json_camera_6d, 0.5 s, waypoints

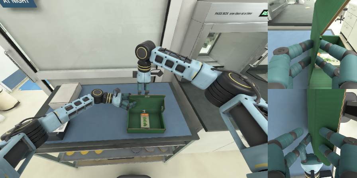R 47 11 543, 0 76 65, 0 65 -76, 28, tips 19 -24 131, 19 20 131, -19 20 131, -19 -23 131. L 1 83 609, 97 18 17, 0 69 -72, 2, tips 18 15 127, 19 -4 127, -19 -8 128, -19 9 129. Base. Head 0 45. Camera 1524, 0 -71 -71
{"right": {"position": [0.047, 0.011, 0.543], "rotation": [1.000, 0.001, 0.002, 0.000, 0.646, -0.764], "gripper": 0.028, "thumb": [0.019, -0.024, 0.131], "index": [0.019, 0.020, 0.131], "middle": [-0.019, 0.020, 0.131], "ring": [-0.019, -0.023, 0.131]}, "left": {"position": [0.001, 0.083, 0.609], "rotation": [0.245, -0.697, -0.673, -0.004, 0.694, -0.720], "gripper": 0.002, "thumb": [0.018, 0.015, 0.127], "index": [0.019, -0.004, 0.127], "middle": [-0.019, -0.008, 0.128], "ring": [-0.019, 0.009, 0.129]}, "base": [0.000, 0.000, 0.000], "head": [0.000, 0.784]}

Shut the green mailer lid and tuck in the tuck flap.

{"right": {"position": [0.047, 0.055, 0.562], "rotation": [1.000, 0.001, 0.001, 0.000, 0.488, -0.873], "gripper": 0.042, "thumb": [0.019, -0.026, 0.131], "index": [0.019, 0.032, 0.131], "middle": [-0.019, 0.033, 0.131], "ring": [-0.019, -0.026, 0.131]}, "left": {"position": [0.001, 0.083, 0.610], "rotation": [0.244, -0.708, -0.662, 0.000, 0.683, -0.730], "gripper": 0.000, "thumb": [0.019, 0.000, 0.121], "index": [0.019, 0.015, 0.115], "middle": [-0.019, 0.018, 0.112], "ring": [-0.019, -0.019, 0.111]}, "base": [0.000, 0.000, 0.000], "head": [0.000, 0.783]}
